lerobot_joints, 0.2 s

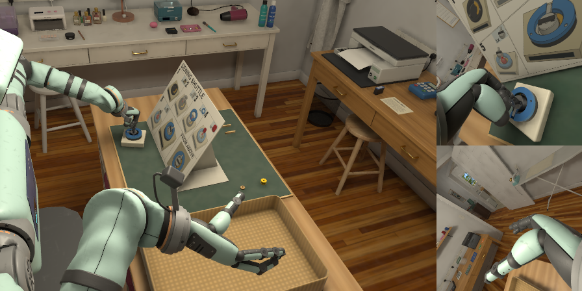R joints 4 101 40 135 -146 96 -39, 409 -357 525, 93 34 -13, 27 -88 -38, 81, tips 13 -10 103, 18 89 104, 3 90 105. L joints -2 85 -20 105 55 -62 95, 387 537 69, 1 1 -100, -77 -64 -1, 0, tips 17 -37 68, 15 -37 103, 5 -36 62. Torso joints 331. Base. Camera 179 -686 979, 33 71 -62, 93 -36 8
{"right_j1.pos": 3.6, "right_j2.pos": 101.2, "right_j3.pos": 39.7, "right_j4.pos": 134.6, "right_j5.pos": -146.3, "right_j6.pos": 96.0, "right_j7.pos": -38.9, "right_grip.pos": 100, "right_thumb_x.pos": 12.6, "right_thumb_y.pos": -10.3, "right_thumb_z.pos": 103.3, "right_index_x.pos": 17.8, "right_index_y.pos": 89.0, "right_index_z.pos": 104.3, "right_middle_x.pos": 3.4, "right_middle_y.pos": 89.6, "right_middle_z.pos": 105.3, "left_j1.pos": -1.7, "left_j2.pos": 85.5, "left_j3.pos": -20.0, "left_j4.pos": 105.4, "left_j5.pos": 55.5, "left_j6.pos": -62.0, "left_j7.pos": 94.6, "left_grip.pos": 0, "left_thumb_x.pos": 17.5, "left_thumb_y.pos": -36.6, "left_thumb_z.pos": 67.6, "left_index_x.pos": 15.1, "left_index_y.pos": -36.5, "left_index_z.pos": 103.2, "left_middle_x.pos": 5.0, "left_middle_y.pos": -36.4, "left_middle_z.pos": 62.4, "t1.pos": 330.7, "forward.pos": 0.0, "left.pos": 0.0, "turn_left.pos": 0.0}

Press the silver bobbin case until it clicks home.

{"right_j1.pos": 3.9, "right_j2.pos": 102.3, "right_j3.pos": 39.1, "right_j4.pos": 134.3, "right_j5.pos": -145.8, "right_j6.pos": 95.4, "right_j7.pos": -38.0, "right_grip.pos": 100, "right_thumb_x.pos": 12.6, "right_thumb_y.pos": -10.3, "right_thumb_z.pos": 103.3, "right_index_x.pos": 17.8, "right_index_y.pos": 89.0, "right_index_z.pos": 104.3, "right_middle_x.pos": 3.4, "right_middle_y.pos": 89.6, "right_middle_z.pos": 105.3, "left_j1.pos": -1.2, "left_j2.pos": 83.8, "left_j3.pos": -21.0, "left_j4.pos": 104.2, "left_j5.pos": 54.7, "left_j6.pos": -61.8, "left_j7.pos": 93.9, "left_grip.pos": 0, "left_thumb_x.pos": 17.6, "left_thumb_y.pos": -37.5, "left_thumb_z.pos": 67.8, "left_index_x.pos": 14.1, "left_index_y.pos": -44.3, "left_index_z.pos": 105.2, "left_middle_x.pos": 4.9, "left_middle_y.pos": -36.4, "left_middle_z.pos": 62.3, "t1.pos": 330.0, "forward.pos": 0.1, "left.pos": -0.1, "turn_left.pos": 0.0}
